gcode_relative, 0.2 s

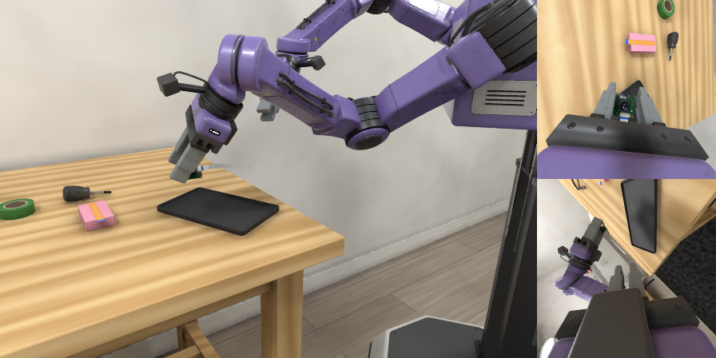R 500 226 178, 2 82 -57, -13 -56 -82, 13. L 578 446 114, 58 5 -82, 53 -78 33, 37. Camera 220 990 309, 32 -89 -33, -94 -34 0

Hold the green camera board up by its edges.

T1 G91 G1 X1.1 Y12.9 Z-6.2 A-0.5 B-2.9 C0.7 S12.9
T2 G91 G1 X-4.2 Y-29.8 Z6.9 A-2.8 B-2.7 C-6.5 S31.0
